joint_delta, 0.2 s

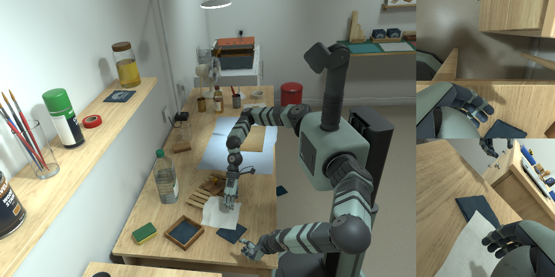R joints 66 52 98 117 47 15 -99, 419 -99 830, -1 2 -100, 48 87 1, 62, tips 13 2 104, 17 77 105, 4 77 105, -11 77 102. L joints 125 59 18 129 7 10 87, 437 183 880, 61 -75 -24, 16 -18 97, 32, tips 12 -17 105, 18 -61 105, 3 -62 106, -11 -62 102. Torso joints 727. Base. Camera 557 914 1858, -5 -84 -54, -99 12 -10

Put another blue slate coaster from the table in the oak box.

R501494496482497484479495t500504500i500497500m500498500r500498500 L542633412537477504374503t500502500i500499500m500498500r500498500
